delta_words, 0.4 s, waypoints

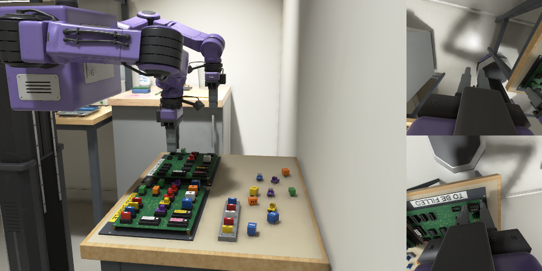R -95 316 1116, 1 100 0, 14 0 99, 28. L 36 230 1370, 1 100 0, -14 0 -99, 19. Base. Camera 357, 0 24 97, 100 1 0

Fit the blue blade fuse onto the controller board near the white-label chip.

R right 9 up 22 near 20 tipaway 0 L right 0
